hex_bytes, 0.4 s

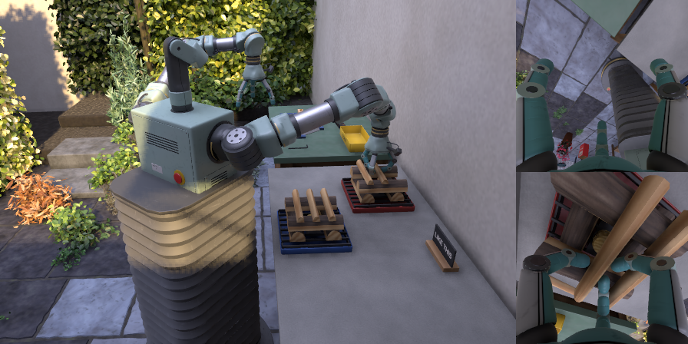R 415 676 1281, 0 100 0, -100 0 0, 30, tips 0 -28 133, 17 12 130, -16 13 130. L -31 472 1576, 0 100 0, 91 0 -40, 142, tips 0 82 147, 71 -41 147, -71 -41 147. Base. Camera 1624, -2 46 89, 100 4 0

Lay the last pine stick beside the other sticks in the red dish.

80A80478D7FE7FF7F1B858007EF80183B80F8187B880E818800800800800800800000800800800800800800800800800800800800
